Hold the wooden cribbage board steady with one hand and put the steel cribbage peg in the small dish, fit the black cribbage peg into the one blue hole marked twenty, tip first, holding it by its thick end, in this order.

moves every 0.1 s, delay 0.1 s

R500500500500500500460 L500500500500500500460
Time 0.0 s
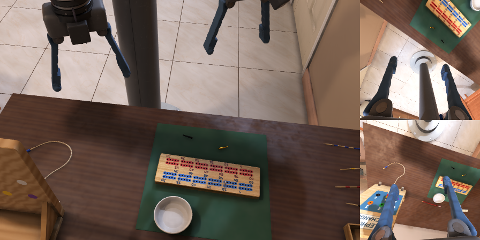C551 R458618374500600500595500531124e377558395 L535618405500600500405500469124e600568457

R502502499501502499460 L500502497500500500460
R504505498503506498460 L500505491499499500460
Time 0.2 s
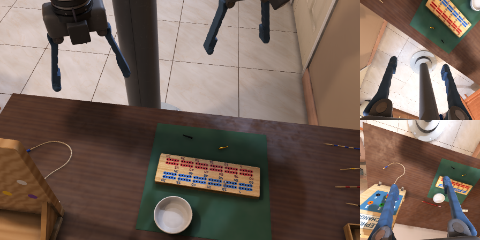C551 R458618374500600500595500531124e377558395 L535618405500600500405500469124e600568457

R507509496505511496500 L500509484499498499460
R510513495506516494460 L500513477498497499460
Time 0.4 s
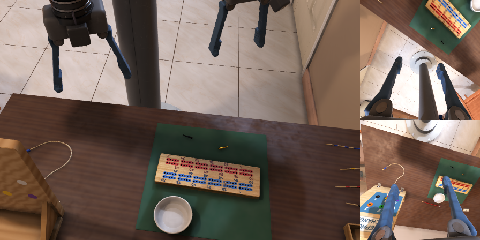C551 R459619374502600502596498527115e377558394 L535619403500600499405500468086e599569456

R512515494507519493460 L500515473498497499460
R513515493508520493460 L500517471498496499460
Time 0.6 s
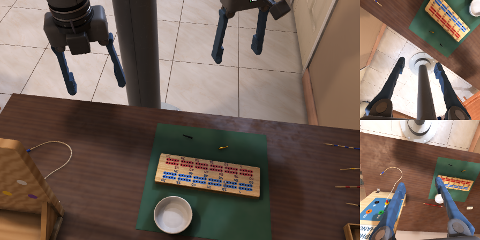C551 R461621373506600506598494517084e378560394 L535622399501600499406500466081e598569454

R513516494508520493460 L500517472498496499460
R513516493508520492474 L500516471497496499474
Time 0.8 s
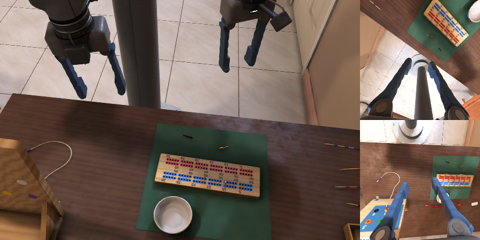C551 R463624372510599510599489504052e378562394 L535625394501600498407501464037e596571452

R513516493508520492500 L500516472497497499500
R513515493508521492500 L500516471497497499500
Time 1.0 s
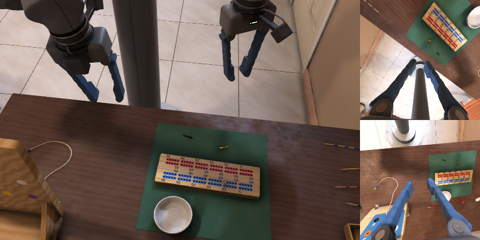C551 R466627371516598513598485491040e378564394 L536628389502600497408501462021e594572450

R513515493508521492500 L500516471497497499500
R513515492508520492500 L500516471497497499500
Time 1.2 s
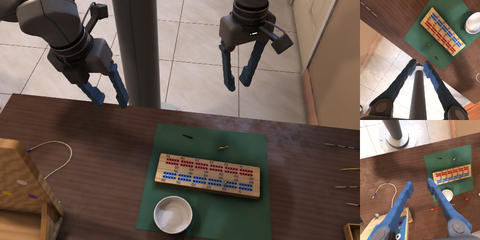C551 R468630369523596516596481478040e378567394 L536631384503600496408501460021e592573448

R514515492508520492500 L500516472497497499500e487503488
R514515492508520493500 L500517472497496499500
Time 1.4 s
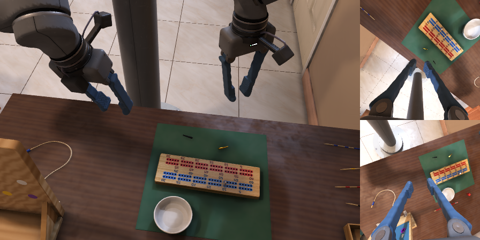C551 R470632368529594518591478465040e377570395 L536634379503600494409501458021e589574445

R513515493508520493500 L501516471497496499500
R513516493508520492500 L500516471497496499500
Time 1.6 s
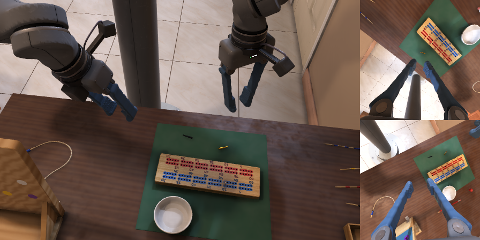C551 R473635367535592519585477453040e377572395 L536636374504600493410501456021e587575443

R513516492508520492500 L500516471497497499500
R513516492508521492500 L500516472497497499500
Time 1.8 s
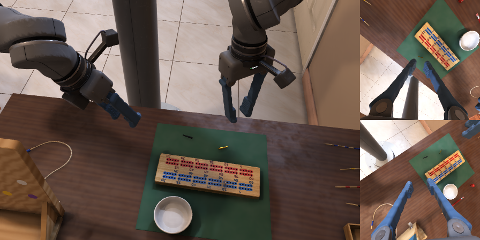C551 R475638365542589519578476441040e376575395 L536639368505600492411501454021e584576441

R514514492508521492500 L500516472497497499500e483503488
R513515492508520492500 L500516472497496499500e482501487
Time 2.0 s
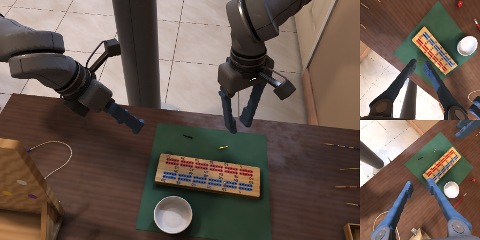C551 R478641364548586518568476431040e376578396 L536642363506599491412501452021e581577438

R513515492508520493500 L500516471497496499500
R513515492508520493500 L500516471497496499500
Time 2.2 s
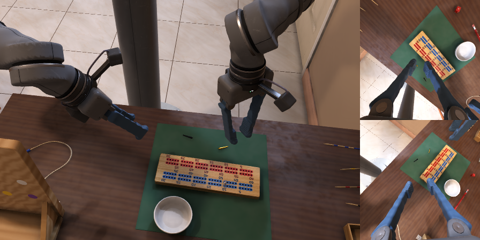C551 R480643363554583516558477422040e375581397 L536645358507599489413501450021e578577436

R513515492508521493500 L500516471497497499500
R512515492507521492500 L500516472497497499500
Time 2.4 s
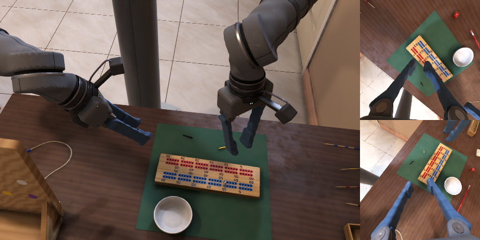C551 R482645362557581514550479416040e375584398 L536647354507599489414500449021e574578434

R512515491507521492500 L499518474497497499500
R513515492508520492500 L497519478497497499500
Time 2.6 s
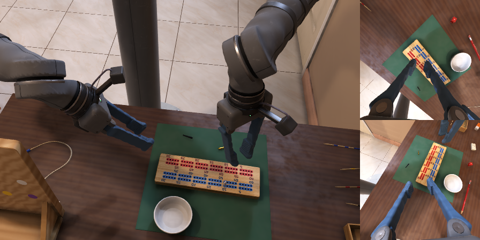C551 R485649360564577509534482408040e374586399 L536651348508599487415500447021e570579431

R513515492508520492500 L494520485498498499500
R513517493508520493500 L493520492
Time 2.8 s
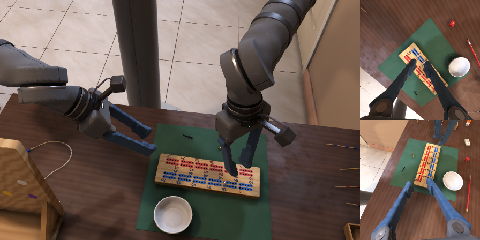C551 R487652358568573505522486403040e373589400 L536655344509599486416500445021e566581429

R516522493508520493500 L492520497
R520530493508520493500 L491519500
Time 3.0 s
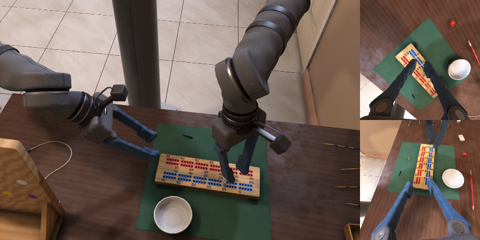C551 R489655357571570500509491401040e373592400 L534658343509599486417500445021e562583428

R520533495507518493500 L492517501
R517528496505515494500 L493514501
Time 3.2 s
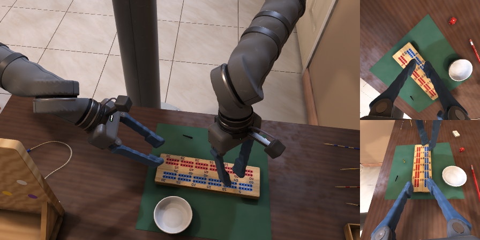C551 R493660356574567495497496400040e375595401 L533662343509599486417500445021e561585428

R511518498503510496500 L496508500
R505509499 L498504500
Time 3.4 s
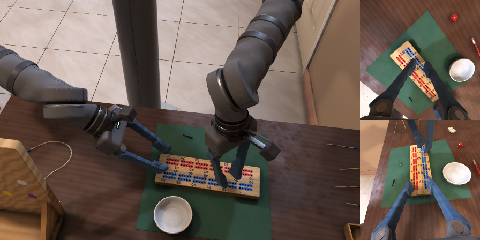C551 R496665355576565491488499401040e377599402 L532664343509599486417500445021e560586428

hold
hold
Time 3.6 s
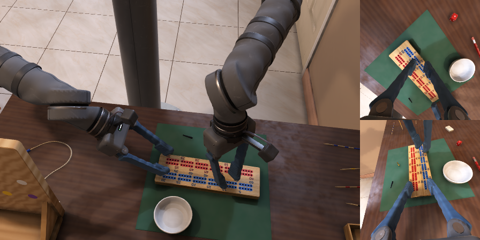C551 R497666355576564489486500401040e378600402 L531665343509599486417500445021e559587428

hold
hold
R501503500 L500505500
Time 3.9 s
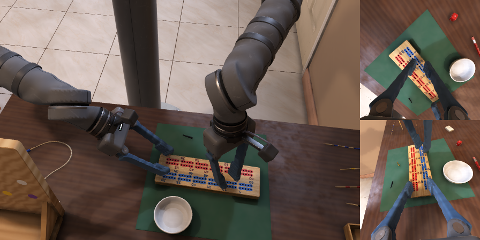C551 R497666355576564489486500401040e378600402 L531665343509598486417500445021e559587428

R502507499 L500509499
R502511500 L500512499
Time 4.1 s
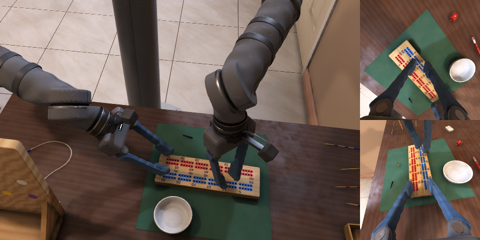C551 R497666355576564489486500401040e378600402 L531665343509598485417500445021e559587428

R502512500 L500511500
R501512500 L500511500
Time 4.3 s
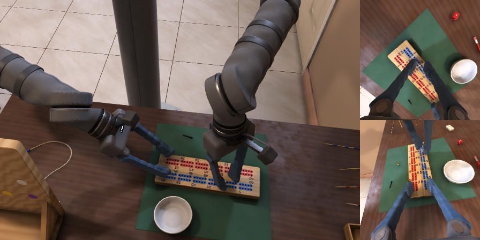C551 R498668355576564489486500401040e379601402 L531667343509599486417500445021e558588428

R501510499 L500510500
R500510500 L500508500
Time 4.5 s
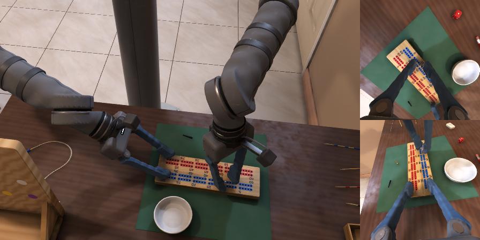C551 R498670355576564489486500401040e380603403 L532669343509599486417500445021e558589428

R499511501 L500506500
R499511501 L500504500
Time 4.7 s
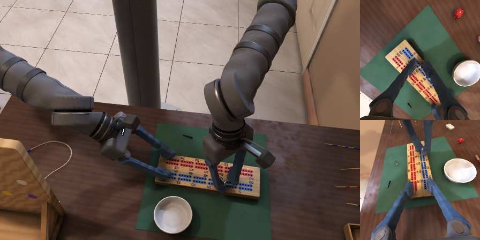C551 R498670355576563489486500401040e380603403 L531671343509598486417500445021e557590428

hold
hold
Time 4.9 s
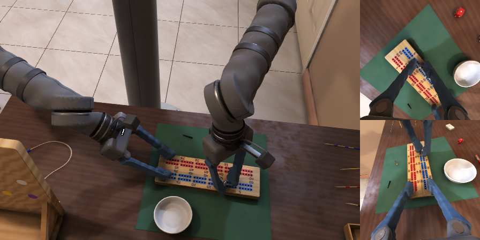C551 R498670355577563489486500401040e380603403 L531671343509598485417500445021e557591428

L500501499500500500478
hold
hold
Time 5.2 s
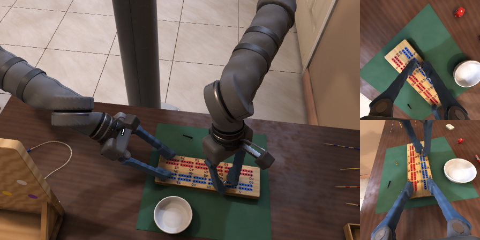C551 R498670355577563489486500401040e380603403 L531671343509598485417500445021e557591428

hold
hold
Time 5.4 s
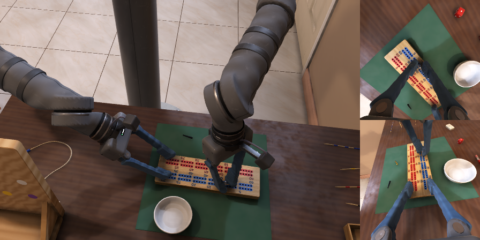C551 R498670355577563489486500401040e380603403 L531671343509598485417500445004e557591428

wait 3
L500499499
hold
hold
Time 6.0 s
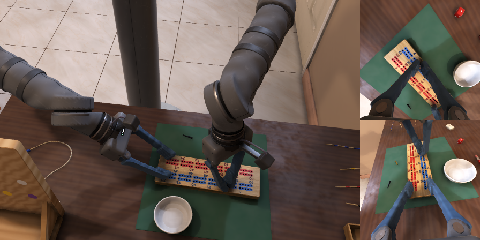C551 R498670355577563489486500401040e380603403 L531672343509598485417500445003e557591428

hold
hold
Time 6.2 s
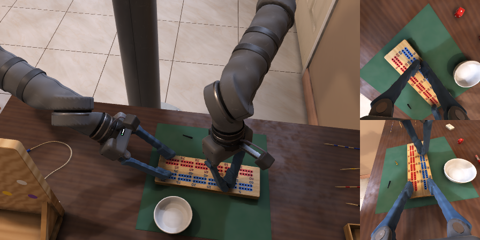C551 R498670355577563489486500401040e380603403 L531671343509598485417500445003e557591428

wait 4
L500501499
hold
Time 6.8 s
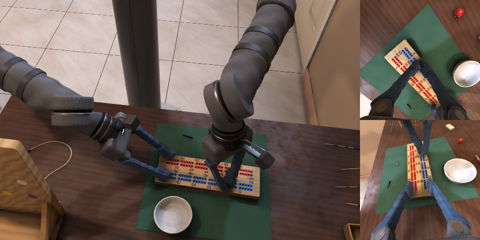C551 R498670355577563489486500401040e380603403 L531671343509598485417500445003e557590428

hold
L500499499
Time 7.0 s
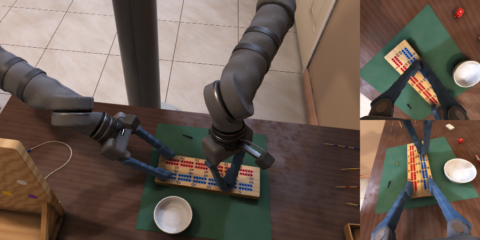C551 R498670355577563489486500401040e380603403 L531671343509598485417500445003e557590428

Le500503501
L500498500
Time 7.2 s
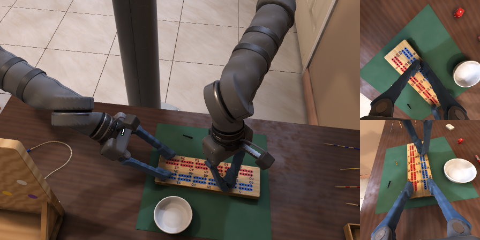C551 R498670355577563489486500401040e380603403 L531671343510598485417500445003e557590428

hold
hold
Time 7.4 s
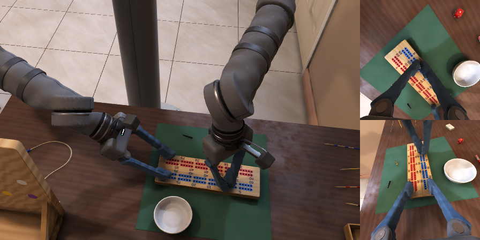C551 R498670355577563489486500401040e380603403 L531671343509598485417500445003e557591428

hold
L500500499
L500498499
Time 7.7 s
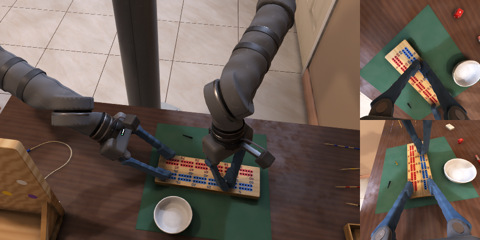C551 R498670355577563489486500401040e380603403 L531670343509598485417500445003e557591428

L500496499
L500494499
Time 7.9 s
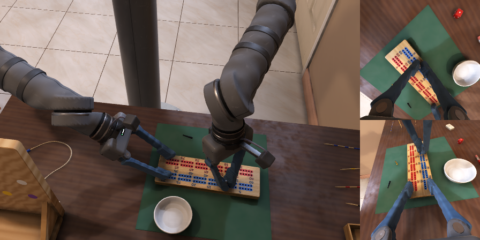C551 R498670355577563489486500401040e380603403 L531670343509598485417500445003e557591428

L500490500
L499484499500501500500
